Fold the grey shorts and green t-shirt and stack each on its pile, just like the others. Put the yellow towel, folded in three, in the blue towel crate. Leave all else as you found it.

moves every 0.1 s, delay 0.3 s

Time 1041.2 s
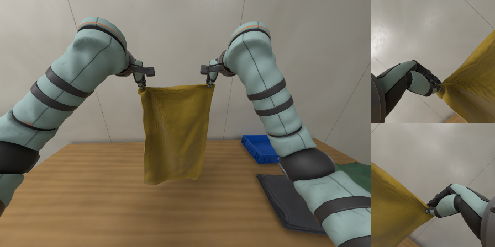C525 R521516367488581557494442581000t512533605i518541605m504545607e568552304 L461516363497582557506558418000t512470605i519459605m504458607e411541297 E500518

hold
hold
hold
hold
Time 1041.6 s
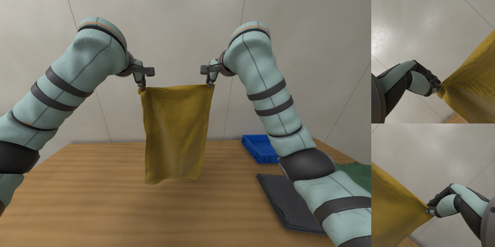C525 R521516367488581557494442581000t512533605i518541605m504545607e568552304 L461516363497582557506558418000t512470605i519459605m504458607e411541297 E500518

hold
hold
hold
hold
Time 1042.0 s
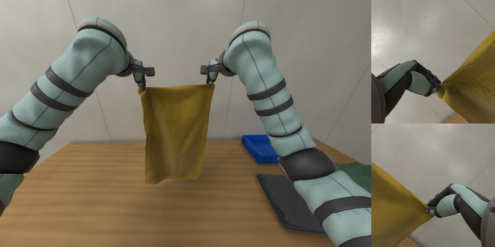C525 R521516367488581557494442581000t512533605i518541605m504545607e568552304 L461516363497582557506558418000t512470605i519459605m504458607e411541297 E500518

hold
hold
hold
hold
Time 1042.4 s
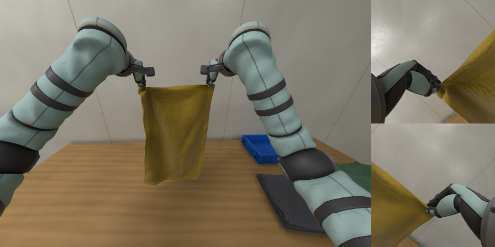C525 R521516367488581557494442581000t512533605i518541605m504545607e568552304 L461516363497582557506558418000t512470605i519459605m504458607e411541297 E500518

hold
hold
hold
hold
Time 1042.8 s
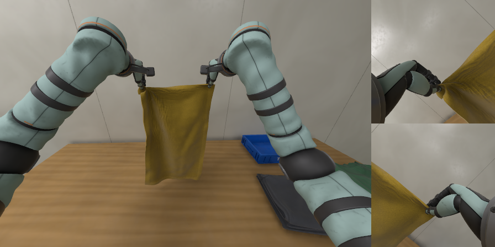C525 R521516367488581557494442581000t512533605i518541605m504545607e568552304 L461516363497582557506558418000t512470605i519459605m504458607e411541297 E500518

hold
hold
hold
hold
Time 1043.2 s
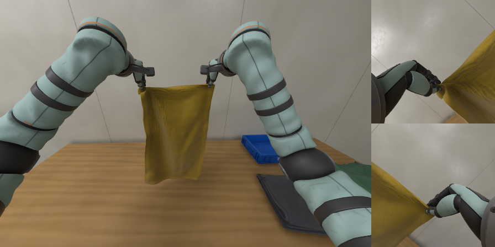C525 R521516367488581557494442581000t512533605i518541605m504545607e568552304 L461516363497582557506558418000t512470605i519459605m504458607e411541297 E500518

hold
hold
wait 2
R501497503501500500500 L500498503501500500500
R501495508503500500500 L500498508503500500500
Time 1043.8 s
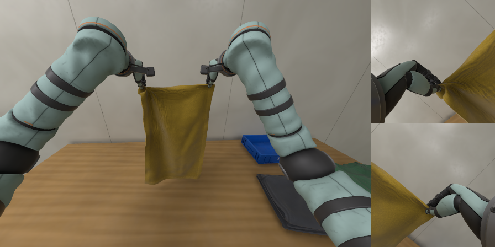C525 R521516367488581557494442581000t512533605i518541605m504545607e568552304 L461516363497582557506558418000t512470605i519459605m504458607e411541297 E500518

R500495511504500500500 L500498511504500501500
R500495513504500500500 L499498513504500501500
R500494515504501500500 L499498514504500500500
R500494516505501500500 L499498515505500500500
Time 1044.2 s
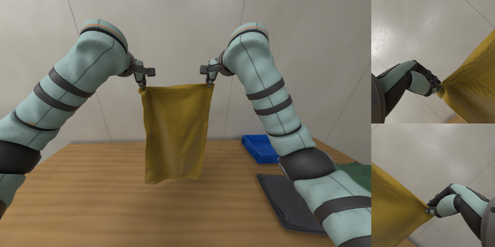C525 R521515369488580559494441580000t512533605i518541605m504545607e568552304 L461516365497581559506559420000t512470605i519459605m504458607e412541297 E500518

R500495517505500500500 L499498517506501501500
R500496518506500501500 L499499519506501501500
R500496520506500501500 L499499520506500501500
R500497522506500500500 L499499521507500501500
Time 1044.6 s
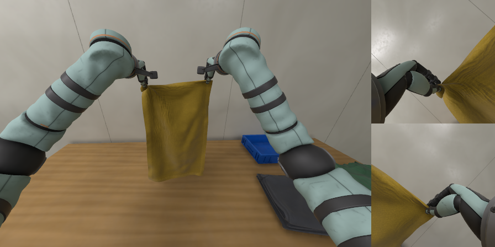C525 R520513376489577564495436576000t512533605i518541605m504545607e567550304 L461515372496577564506564423000t512470605i519459605m504458607e413543298 E500518

R500498523507501500500 L499499524507500501500
R499499525508501500500 L499500526507500501500
R499500530507500500500 L498500529507500500500
R499502533506500501500 L497502533507500500500
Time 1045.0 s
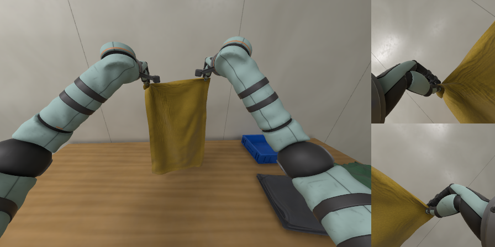C525 R519512386489571570495430571000t512533605i518542605m504545607e565549304 L461515382495571570505571429000t512470605i519459605m504458607e415544299 E500518

R499504532506500501500 L497504532507500501500
R499506528506500501500 L498506528506500501500
R500509516506500501500 L499509517505500500500
R501513504 L500513505505501500500
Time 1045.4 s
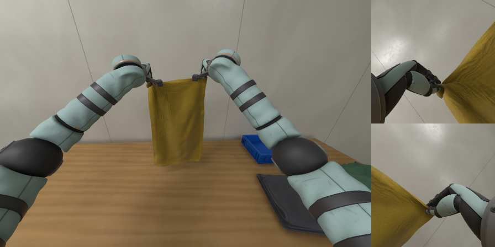C525 R518513400490564576496423564000t512533605i518542605m504545607e560546304 L460516396495564577505577436000t512470605i519459605m504458607e420545301 E500518

R502520495502500500500 L501519495
R502524488 L500524488500500500500e487517498
R503523482498500500500 L501523482497500500500
R503520478495500500500 L501519478496500500500
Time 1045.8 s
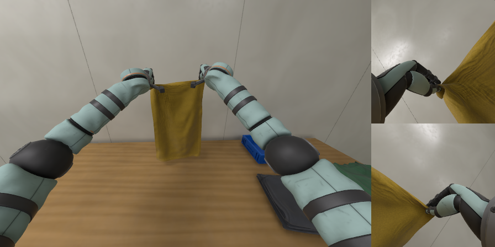C525 R518516409490559580496419559000t512533605i518541605m504545607e557547304 L459520405495559581504581441000t512470605i519459605m504458607e423548302 E500518

R503518475495499500500 L501517475495500500500
R503517474495500500500 L502517474495500500500
R503517475495500500500e513518497 L501517475495500500500
R503518476495500500500 L501518476495500500500
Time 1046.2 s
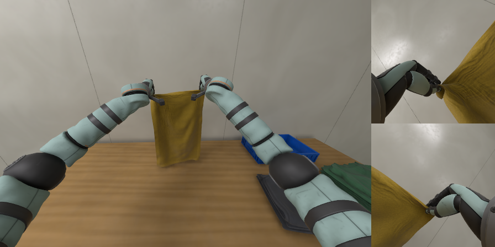C525 R518528402490560579496420560000t512533605i518542605m504545607e564559304 L460531398495560580504580440000t512470605i519459605m504458607e416556300 E500518

R502519477495500500500 L501518477496500500500
R502519477496500500500 L501518477496500500500e490511495
R503518477496500500500 L502518477496500500500e491510495
R503518477495500500500 L502518477496500499500
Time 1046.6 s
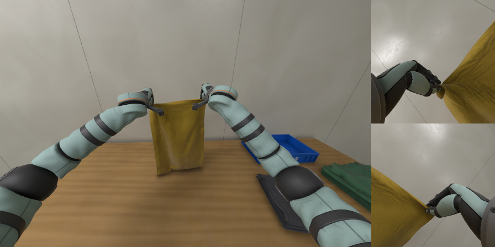C525 R519535393490565576496424565000t512533605i518542605m504545607e570569303 L460539389495565576504576435000t512470605i519459605m504458607e410562298 E500518

R503518477495500500500 L501518477496500500500
R502519477496500500500 L501519477495500500500
R502519478496500500500 L501519478495500500500
R503519478496500500500 L501519478496500500500
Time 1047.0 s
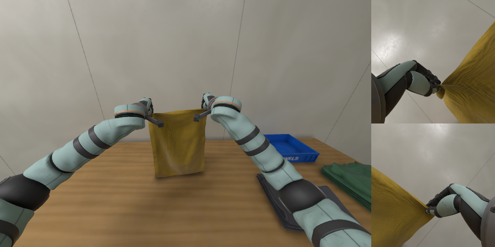C525 R520545382490570571495428570000t512533605i518542605m504545607e573577301 L461548378496569572505572431000t512470605i519459605m504458607e406567296 E500518

R503519477496500500500e507515492 L502519477496500500500
R502519477496500500500 L502519477496500500500
R502519478496500499500 L501518478496500500500e495511494
R502519479496500499500 L501518479496500500500e495510494
